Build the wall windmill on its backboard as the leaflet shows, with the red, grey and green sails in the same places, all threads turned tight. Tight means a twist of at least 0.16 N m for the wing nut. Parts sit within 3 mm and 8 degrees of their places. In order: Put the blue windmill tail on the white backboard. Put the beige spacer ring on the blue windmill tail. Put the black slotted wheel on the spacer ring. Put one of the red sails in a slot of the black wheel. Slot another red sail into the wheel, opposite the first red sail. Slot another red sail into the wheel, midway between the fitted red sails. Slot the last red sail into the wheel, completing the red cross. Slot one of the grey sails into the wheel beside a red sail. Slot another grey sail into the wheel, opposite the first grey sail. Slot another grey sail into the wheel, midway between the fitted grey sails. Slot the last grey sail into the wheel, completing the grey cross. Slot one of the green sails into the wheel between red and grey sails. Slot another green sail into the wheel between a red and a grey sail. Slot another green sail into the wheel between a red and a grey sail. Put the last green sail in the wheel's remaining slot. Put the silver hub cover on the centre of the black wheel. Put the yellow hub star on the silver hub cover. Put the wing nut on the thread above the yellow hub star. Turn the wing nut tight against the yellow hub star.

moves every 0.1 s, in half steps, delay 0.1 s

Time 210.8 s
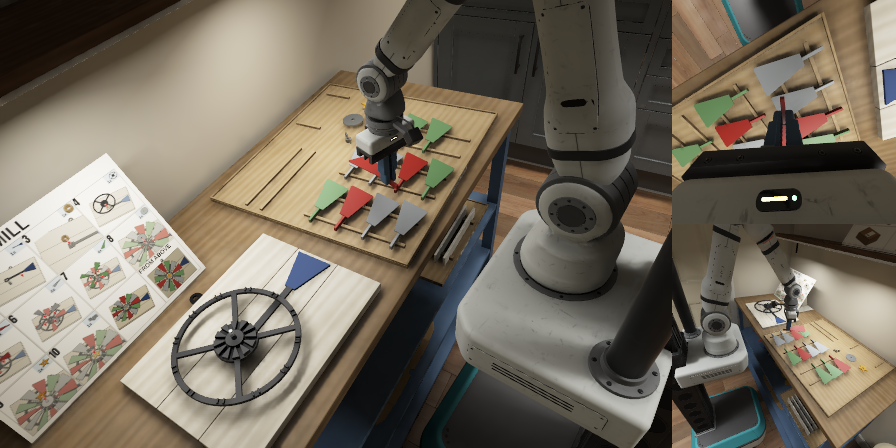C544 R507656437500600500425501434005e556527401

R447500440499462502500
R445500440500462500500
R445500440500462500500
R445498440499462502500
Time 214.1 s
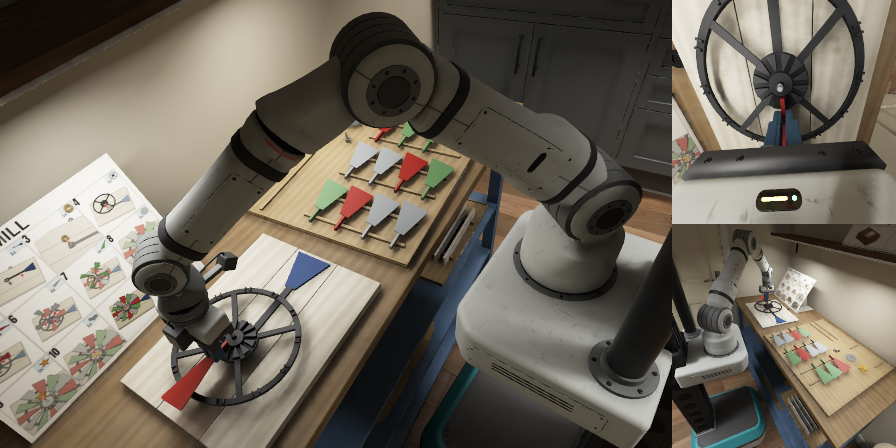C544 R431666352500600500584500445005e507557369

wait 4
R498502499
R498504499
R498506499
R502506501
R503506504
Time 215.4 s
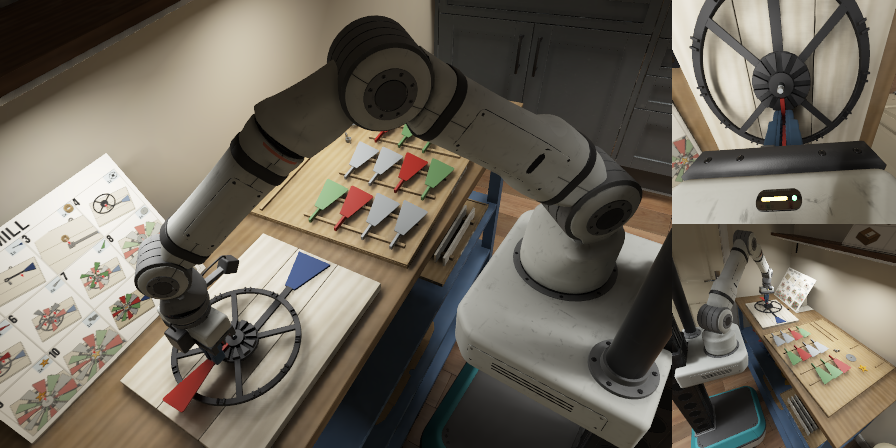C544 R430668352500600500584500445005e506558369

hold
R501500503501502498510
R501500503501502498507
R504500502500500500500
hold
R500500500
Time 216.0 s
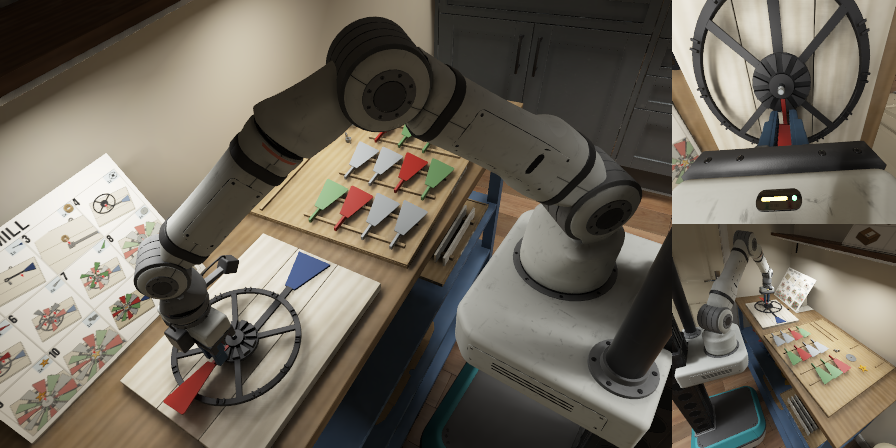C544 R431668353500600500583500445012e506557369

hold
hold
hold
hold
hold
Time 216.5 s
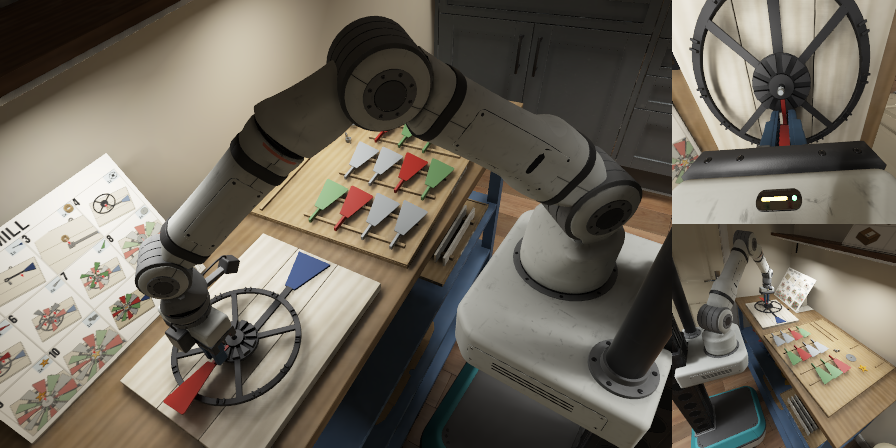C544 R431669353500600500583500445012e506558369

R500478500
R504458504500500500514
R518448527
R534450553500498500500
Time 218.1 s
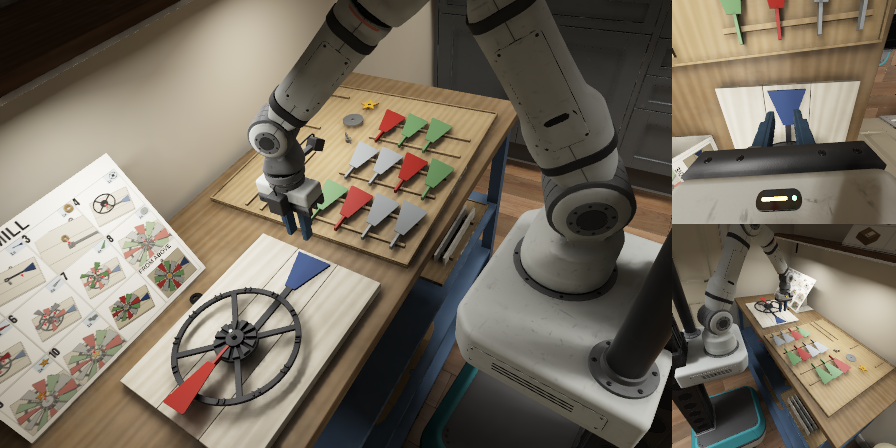C544 R470656416500600499586500449026e535535396

R557514593503498499500
R555526587
R546546574
R534560557
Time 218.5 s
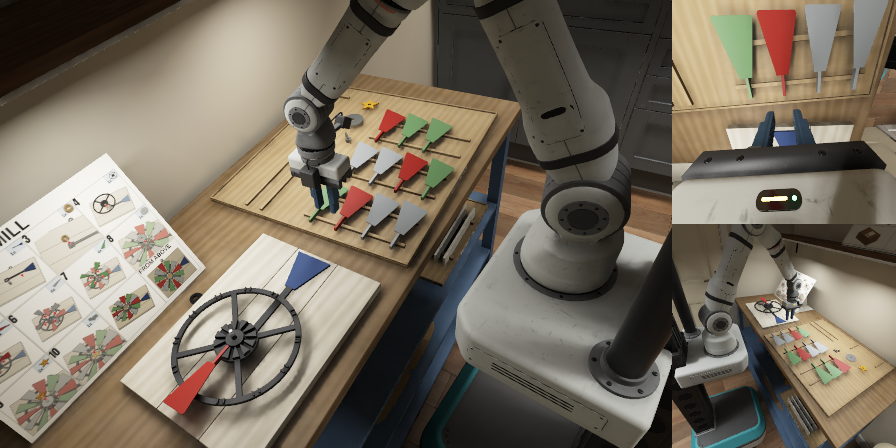C544 R481664433500600499586500450026e537535405

R520560532
R507546512
R502524501
hold
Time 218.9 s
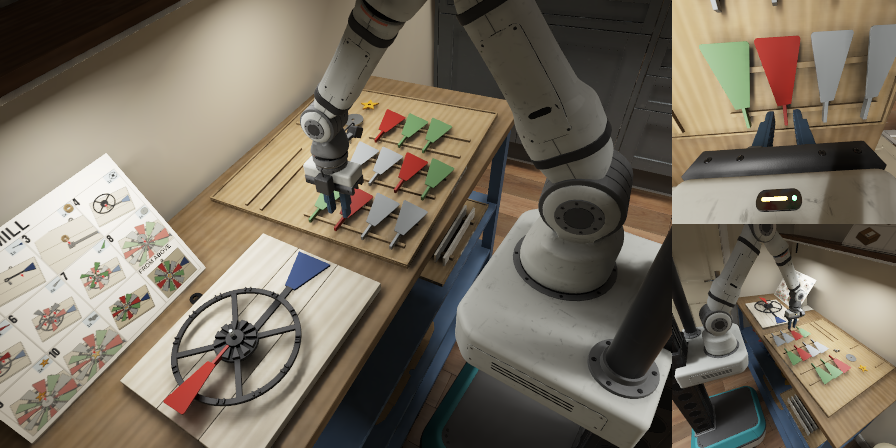C544 R483672435500600499586500450026e532539410

hold
hold
R500500500
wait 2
R501510498
R502520496
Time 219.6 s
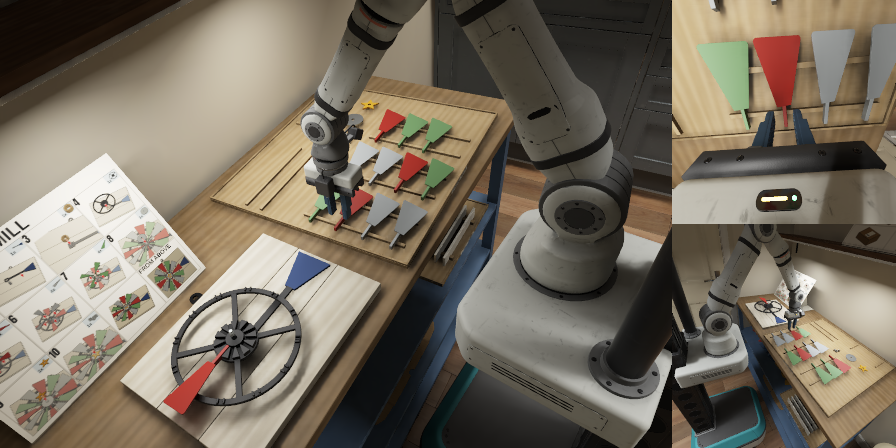C544 R483672435500600500586500450026e532539410

R502522496
R501518498
R500510500
hold
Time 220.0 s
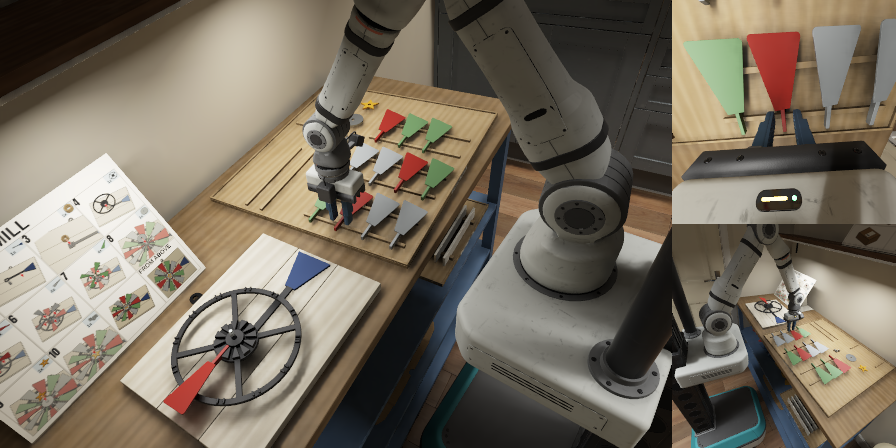C544 R483676435500600500586500450026e529541411

hold
R500500500500500500474
hold
hold
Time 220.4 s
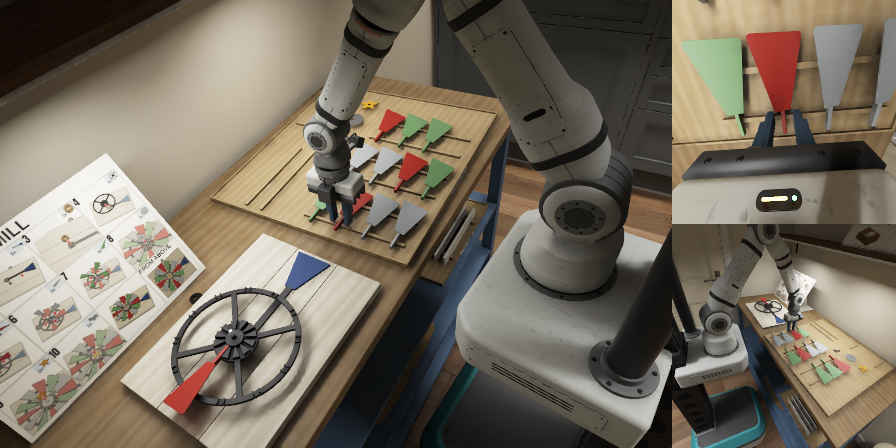C544 R483676435500600500586500450019e529541411

hold
hold
hold
hold
hold
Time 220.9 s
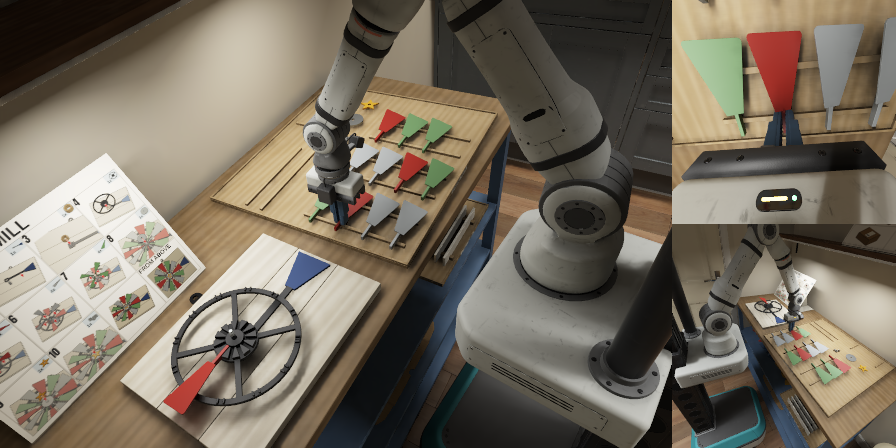C544 R483676435500600500586500450005e529541411

R500480500
R499458497
R494436490
R486424478
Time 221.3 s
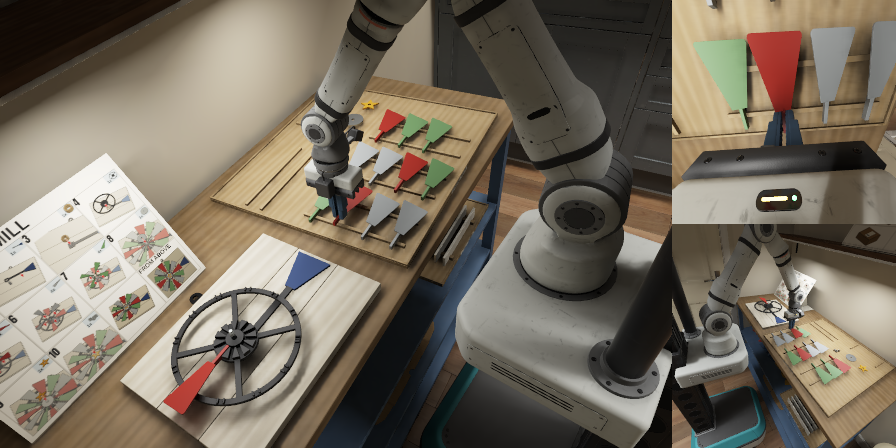C544 R483669434500600500586500450005e534537408

R473430455500502500500
R459446433
R449466417498502499500
R445482413498502499500
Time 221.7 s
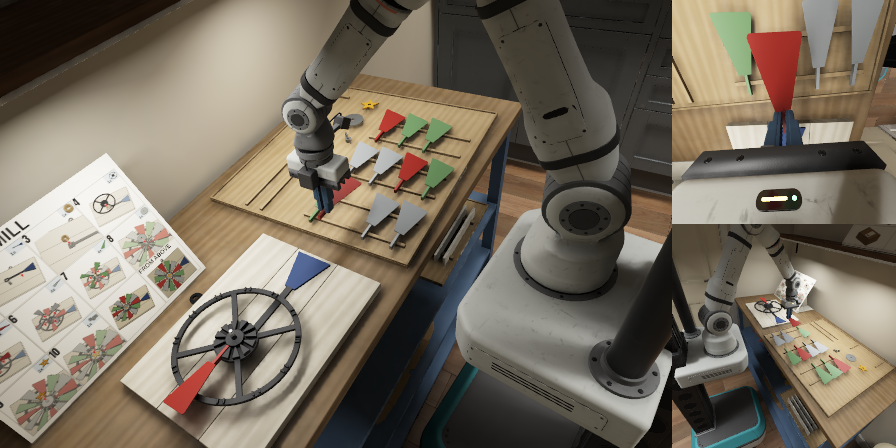C544 R475657421500600500586500448005e538534399

R445494413
R446500411500502500500
R444500410499504502500
R444500410
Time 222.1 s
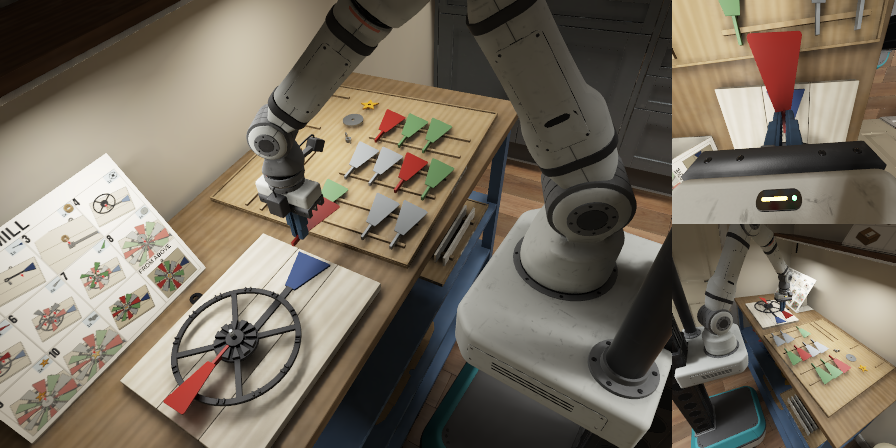C544 R461656400500600501585500447005e531536392

R446500411497502501500
R446502411498502499500
R446504411
R447510414499502502500
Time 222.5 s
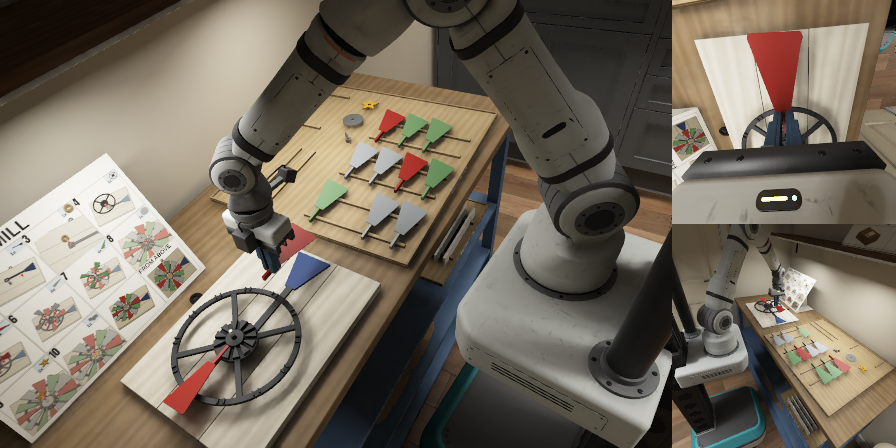C544 R449657381501600500584500446005e524540384

R454526426
R463542444
R480544468
R493536488
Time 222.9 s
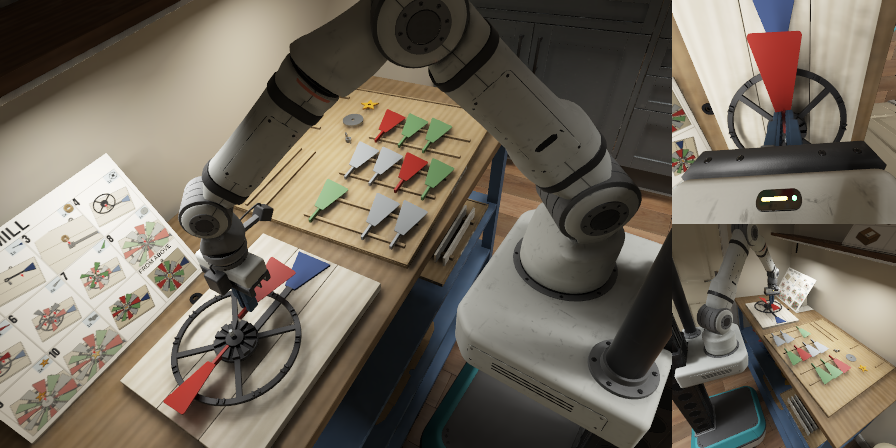C544 R443665371500600500584500445005e515547378

R500520500
hold
hold
hold
hold
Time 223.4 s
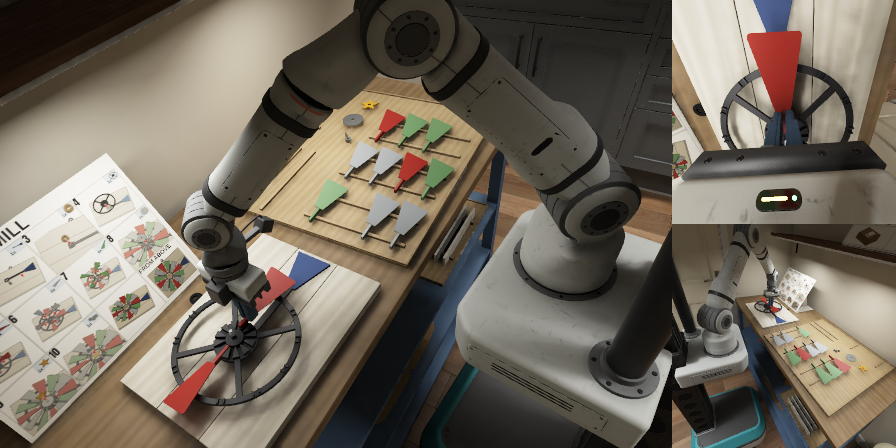C544 R443666371500600500584500445005e514548378

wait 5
R503500499
R503502499
R502504501
R500506500
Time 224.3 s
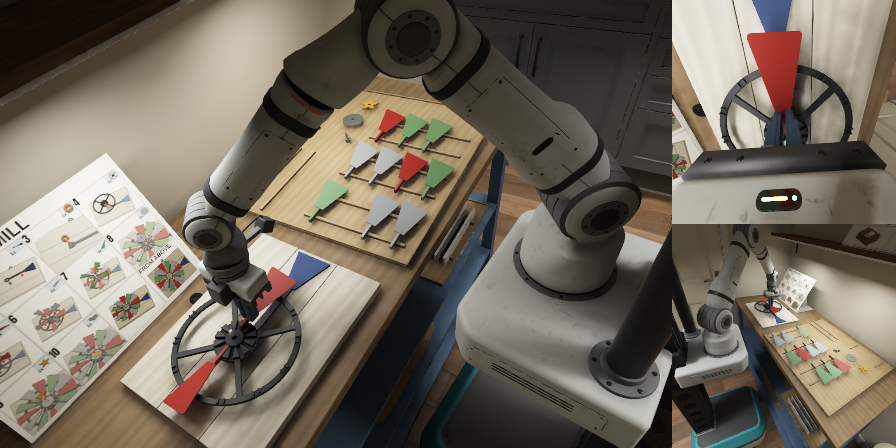C544 R443667371500600500584500445005e514548378

R499508497
R497506496
R498504499
R500502500
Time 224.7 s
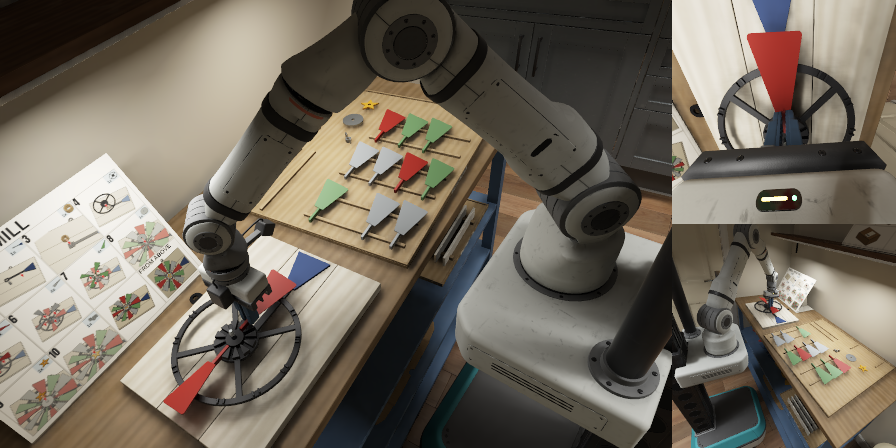C544 R443668371500600500584500445005e513549378

hold
hold
R500500500501500498510
R500500500501500498507
R500500500500500500500
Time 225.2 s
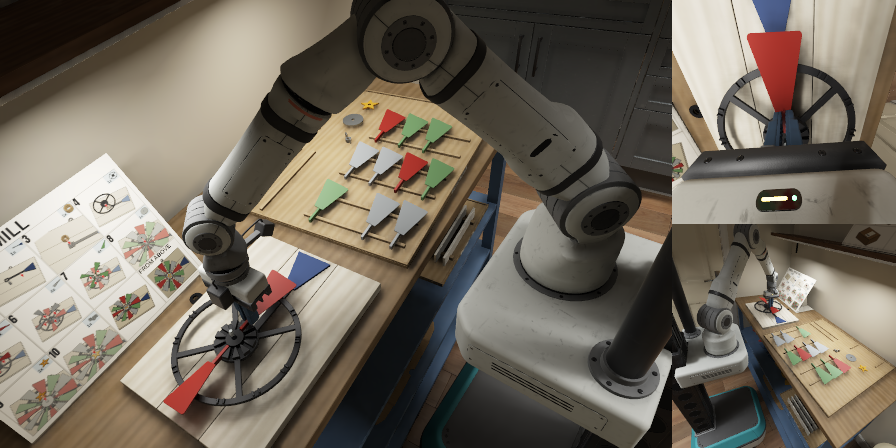C544 R443668371500600500584500445011e513549378

hold
hold
hold
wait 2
R500482500
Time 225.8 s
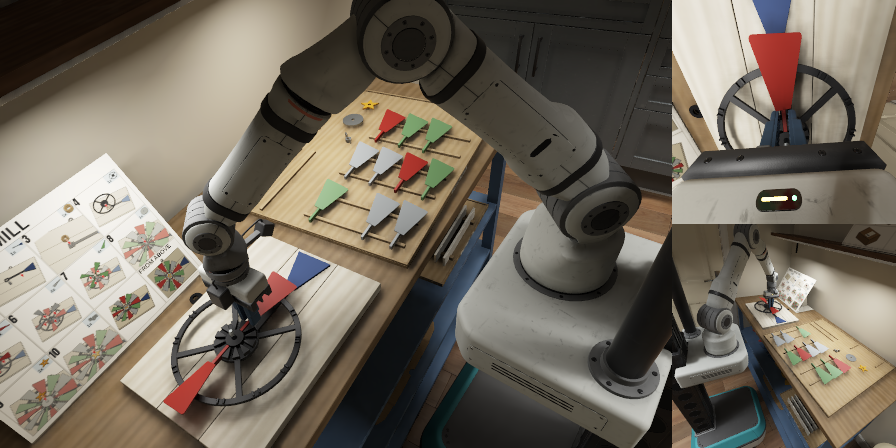C544 R443668371500600500584500445012e513549378

R503462504
R520448523
R539448544500498500514
R553462564
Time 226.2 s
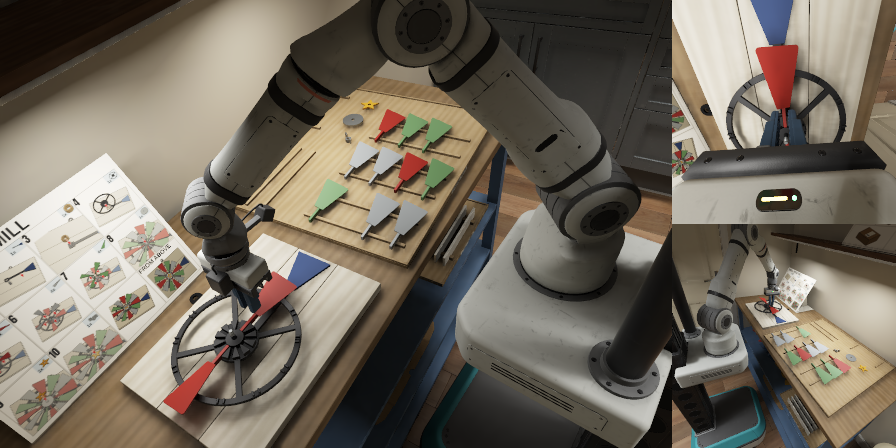C544 R448658377500600500584500446012e520543380

R563478576
R567490582
R568496583500498500500
R568498583
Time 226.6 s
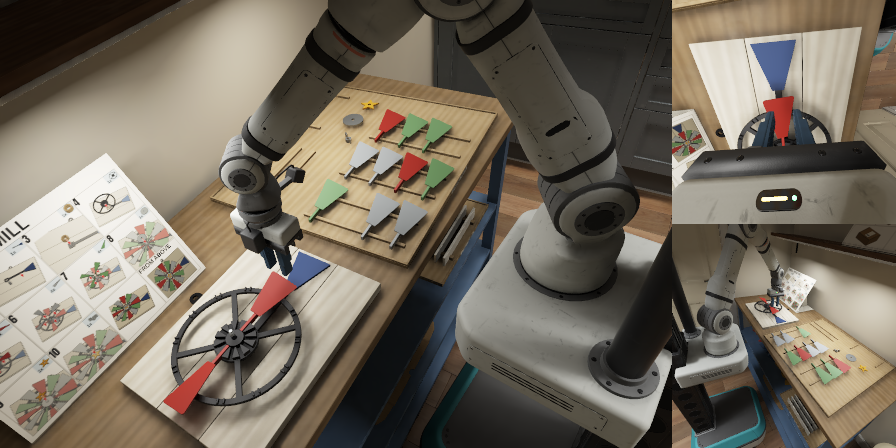C544 R463656394500600499585500447026e531536388

R568500585501498498500
R568500585
R568500583503498499500
R568498583502498501500
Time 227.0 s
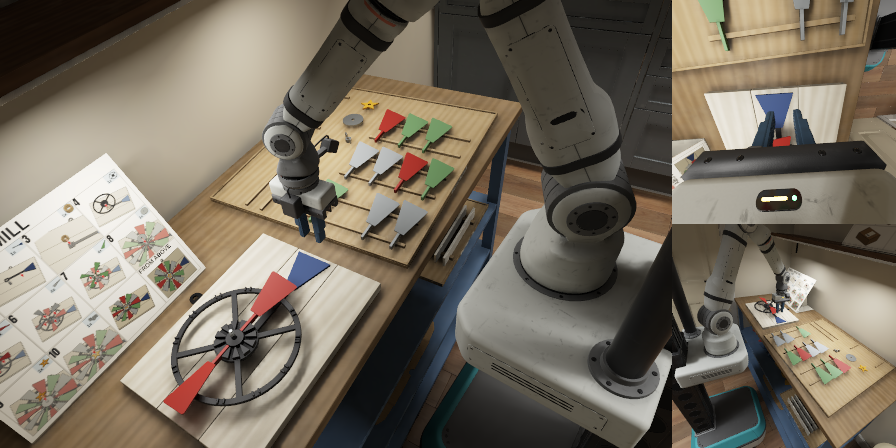C544 R476656410500600499585500447026e540532394

R568498583
R568500585501498498500
R568500585
R568500583
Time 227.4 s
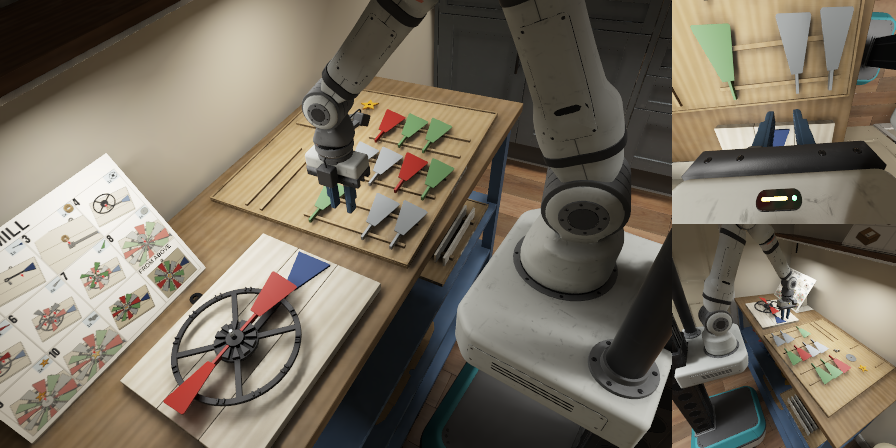C544 R492656430500600499586499449026e548530400

R568500583502498501500
R568502585
R568506585501498498500
R568516583
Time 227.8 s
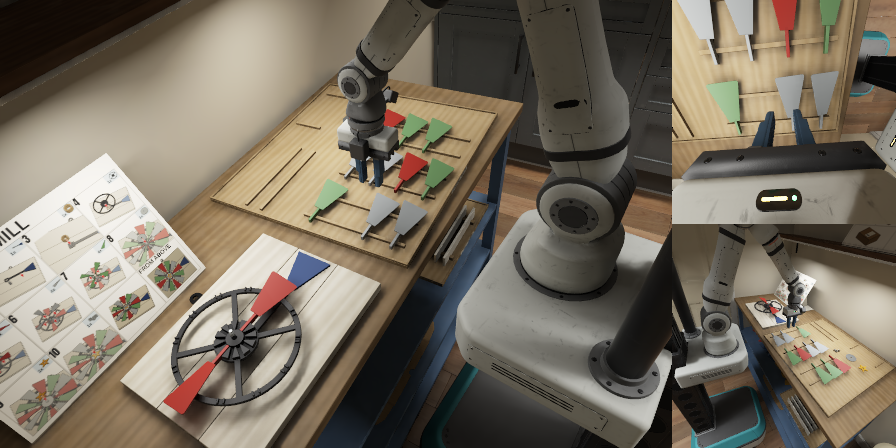C544 R505657445500600499586500450026e553529406

R564528578503498499500
R552546566
R538560550
R522558528
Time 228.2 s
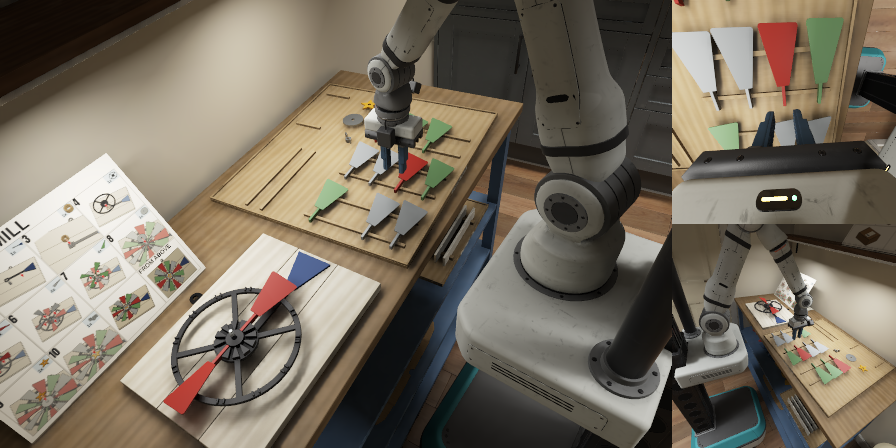C544 R516666459500600499587500451026e553532417

R508544511
R502522501
hold
hold
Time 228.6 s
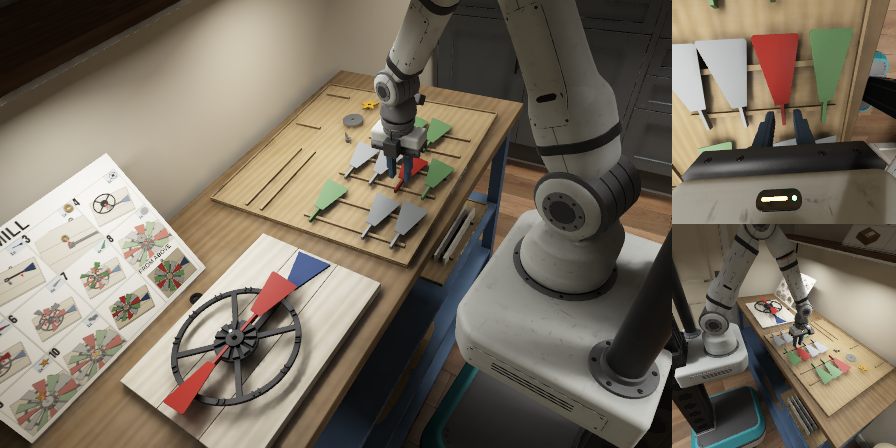C544 R518671460500600500587500451026e550535421

hold
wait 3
R499510502
R499522502500502500500
R501524503
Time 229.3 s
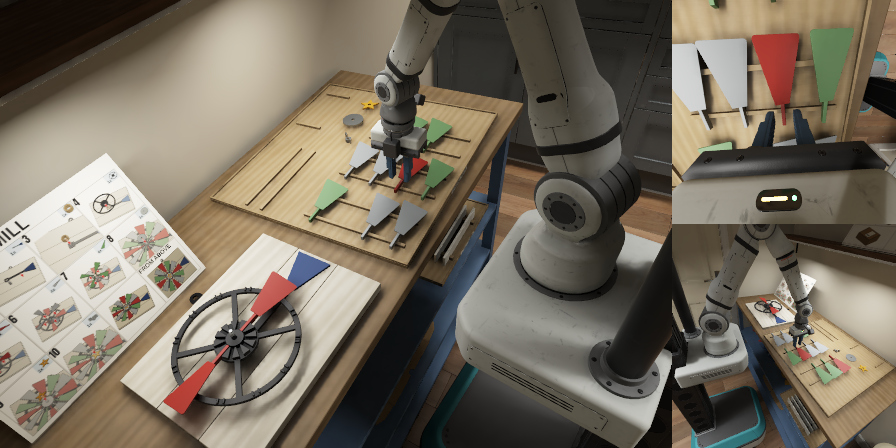C544 R517674461500600500587500450026e549536423

R502520501
R500510500
hold
hold
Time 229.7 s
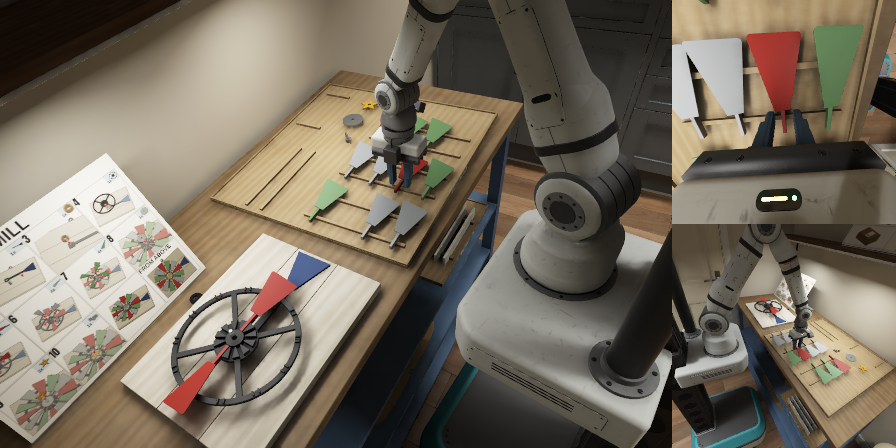C544 R517676461500600500587500450026e547537424

R501500498500500500474
hold
R500500500
hold
hold
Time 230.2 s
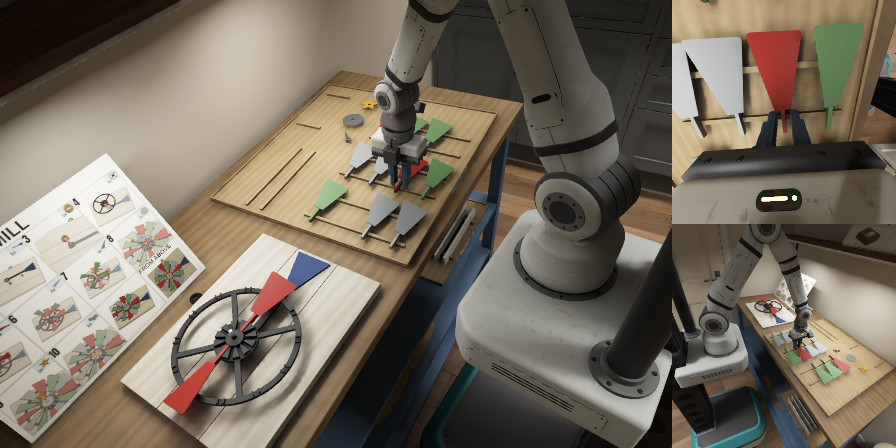C544 R517676461500600500587500450010e547537424

hold
hold
hold
R500480500
R499456497500502500500
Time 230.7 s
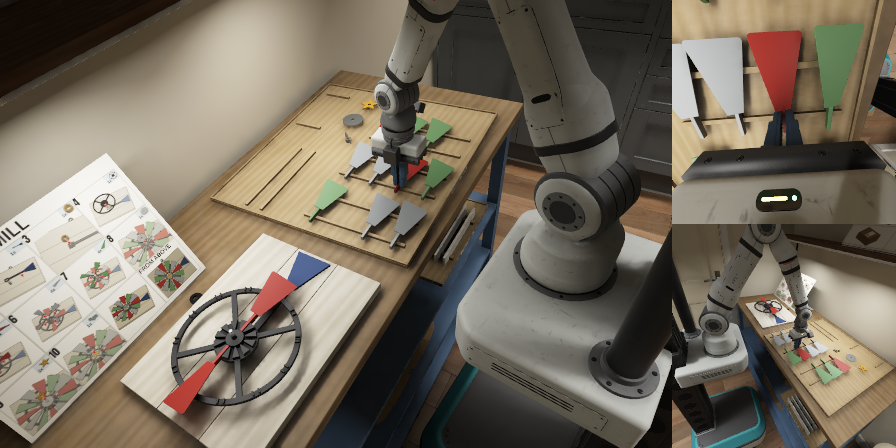C544 R517676461500600500587500450005e548537424

R491432487500516500500
R481422471500528500500
R464432447498536499500
R451450427498538499500
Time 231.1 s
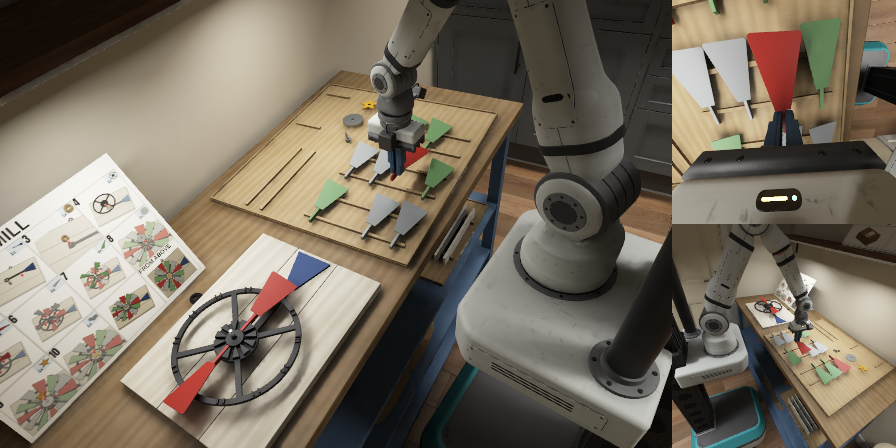C544 R513660454500600500576500435005e554530411

R443470416498538499500
R440484410497538501500
R439494407499538502500
R438500409499538502500
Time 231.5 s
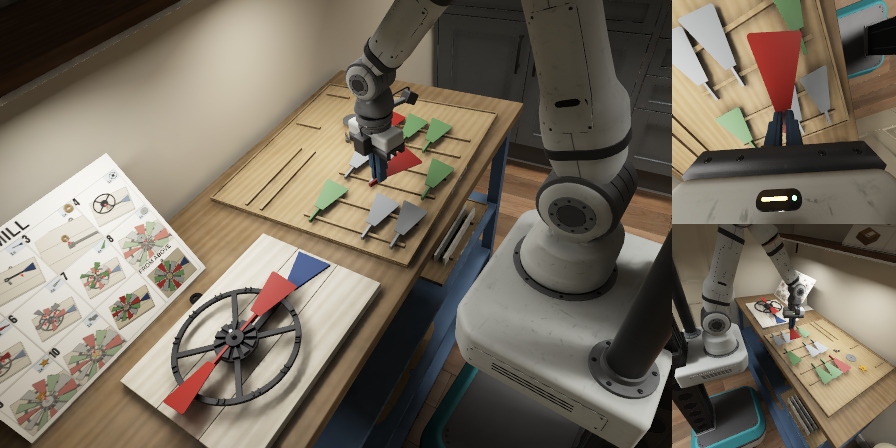C544 R502656439500600500558500418005e553528402

R440502410497538501500
R440502410497540501500
R439502407497540501500
R439500407497538501500
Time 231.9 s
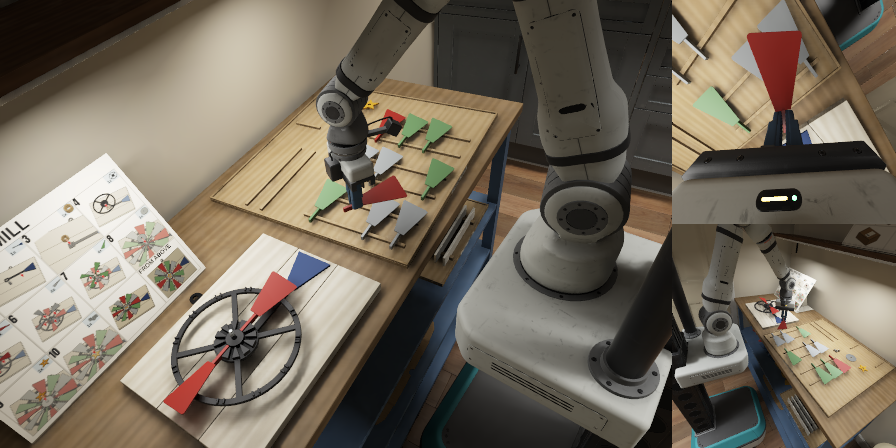C544 R488656417500600500529500404005e547529396

R439500407497538501500
R440502410498538499500
R438502409498538499500
R438502409497538501500
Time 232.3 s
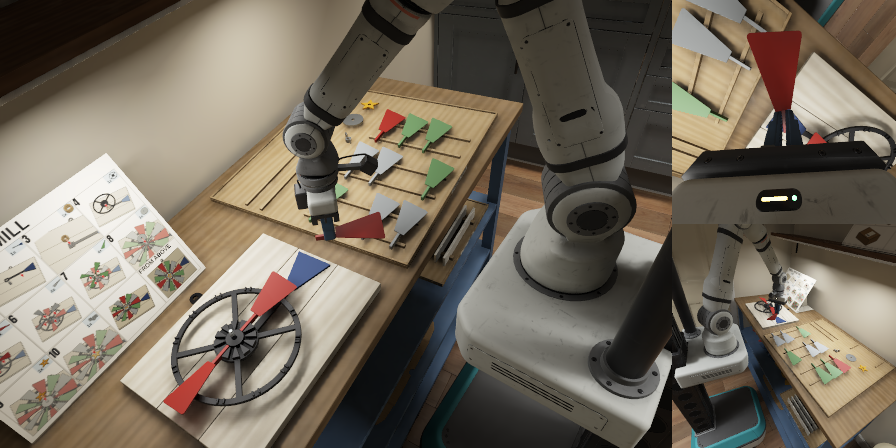C544 R477656400500600500504500400005e540531389

R440502408499540502500
R440502408500540500500
R438502409498538499500
R438502409497538501500
